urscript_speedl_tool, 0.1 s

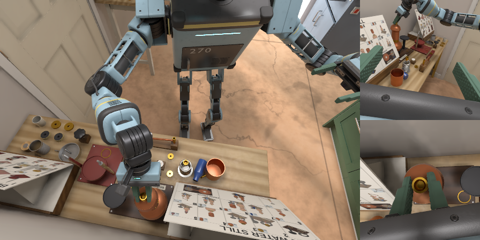R -115 604 79, 0 87 -50, -100 0 0, 23. L 457 466 388, -97 11 -24, -23 5 97, 110. Base. Camera 900, -1 87 49, 100 1 0

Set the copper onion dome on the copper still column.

speedl(in_tool([0.000, 0.000, 0.000, 0.00, 0.00, 0.00]), a=5) # right
rq_move(172) # right
speedl(in_tool([0.000, 0.000, 0.000, 0.00, 0.00, 0.00]), a=5) # left
rq_move(0) # left
set_base([0.000, 0.000, 0.00])
